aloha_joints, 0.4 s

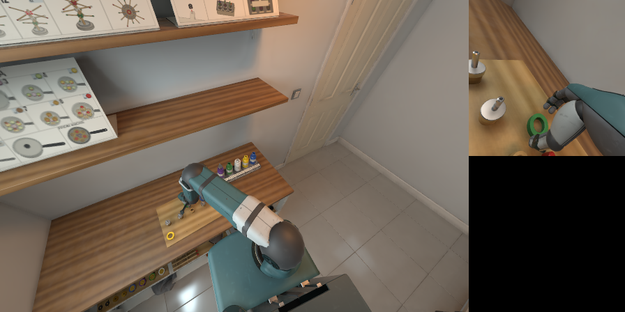R joints -31 86 80 -23 0, 545 313 41, 0 0 -100, 86 52 0, 57, tips 15 11 125, 21 82 125, 4 83 125. Torso joints 931. Base. Camera 13 148 1059, 61 -21 -76, -33 -94 0
[-0.546, 1.493, 1.403, -0.398, 0.004, 0.59, 0.015, 0.011, 0.125, 0.021, 0.082, 0.125, 0.004, 0.083, 0.125, 0.931, 0.000, 0.000, 0.000]

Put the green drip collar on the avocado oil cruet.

[-0.546, 1.534, 1.362, -0.401, 0.004, 0.60, 0.015, 0.010, 0.125, 0.021, 0.083, 0.125, 0.004, 0.083, 0.125, 0.931, 0.000, 0.000, 0.000]
